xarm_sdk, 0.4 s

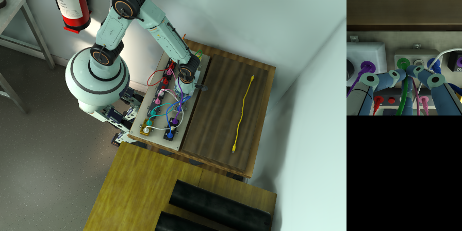R 357 -37 874, 1 1 -100, -51 -86 -1, 4, tips 0 -6 144, 11 6 150, -7 9 147. Base. Camera 441 -784 2196, -7 43 -90, 95 31 8
arm.set_servo_cartesian([357.2, -37.1, 873.9, -179.4, -0.2, -30.6])
arm.set_gripper_position(24)
arm.move_thumb(0.0, -6.0, 144.3)
arm.move_index(10.8, 6.5, 150.2)
arm.move_middle(-6.7, 9.3, 146.7)
base.move(0.0, 0.0, 0.0)

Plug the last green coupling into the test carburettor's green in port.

arm.set_servo_cartesian([356.2, -36.2, 857.5, -179.5, -0.2, -30.6])
arm.set_gripper_position(30)
arm.move_thumb(0.0, -18.2, 150.6)
arm.move_index(0.0, 0.3, 140.3)
arm.move_middle(-6.3, -9.4, 143.8)
base.move(0.1, -0.1, 0.0)
